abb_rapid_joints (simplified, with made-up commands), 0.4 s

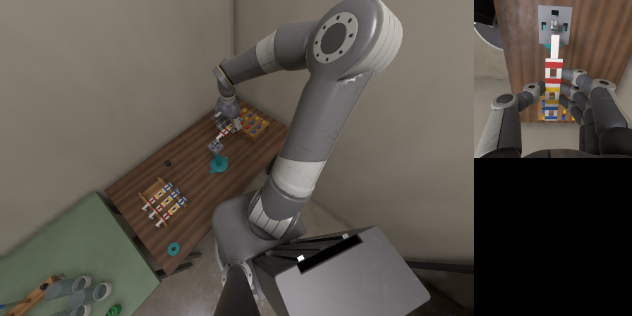R joints 54 26 61 117 -45 61 -23, 520 -22 257, 2 1 -100, 89 46 2, 22, tips 0 -24 175, 30 21 178, 0 21 178, -30 21 178. Torso joints 756. Base. Camera 3 133 869, 47 -18 -86, -36 -93 0
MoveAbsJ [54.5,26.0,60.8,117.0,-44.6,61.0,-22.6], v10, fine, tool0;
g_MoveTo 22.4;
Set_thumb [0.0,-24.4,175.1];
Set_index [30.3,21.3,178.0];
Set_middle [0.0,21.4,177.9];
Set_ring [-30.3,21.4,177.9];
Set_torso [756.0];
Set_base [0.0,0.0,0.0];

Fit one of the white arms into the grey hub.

MoveAbsJ [54.5,25.3,60.8,118.2,-44.7,59.0,-21.2], v20, fine, tool0;
g_MoveTo 7.5;
Set_thumb [0.0,-6.8,168.4];
Set_index [30.3,12.0,174.6];
Set_middle [0.0,12.1,174.6];
Set_ring [-30.3,12.1,174.6];
Set_base [0.3,0.0,0.0];
